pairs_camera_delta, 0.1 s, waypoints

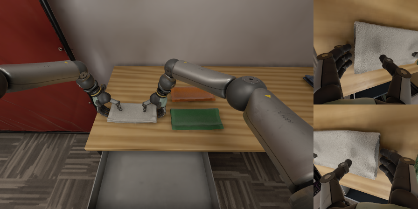R -26 40 801, -32 62 71, 95 22 24, 69, tips 0 -45 145, 23 43 146, 0 43 147, -23 43 146. L -252 33 806, 33 62 71, 95 -21 -25, 70, tips 0 44 145, 23 -43 147, 0 -43 147, -23 -43 147. Base. Head 0 49. Camera 1443, 0 -66 -75

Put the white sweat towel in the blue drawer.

R: position x=-1 y=+3 z=+4 rotation rx=+0.0 ry=+0.1 rz=+0.3 grip=+1 thumb thumb_x=+0 thumb_y=+0 thumb_z=+0 index index_x=+0 index_y=+0 index_z=+0 middle middle_x=+0 middle_y=+0 middle_z=+0 ring ring_x=+0 ring_y=+0 ring_z=+0 | L: position x=+1 y=+2 z=+3 rotation rx=+0.1 ry=-0.2 rz=+0.1 grip=+1 thumb thumb_x=+0 thumb_y=+0 thumb_z=+0 index index_x=+0 index_y=+0 index_z=+0 middle middle_x=+0 middle_y=+0 middle_z=+0 ring ring_x=+0 ring_y=+0 ring_z=+0 | base forward=+1 left=+0 turn_left=+0.0 | head pan=+0.0 tilt=+0.1
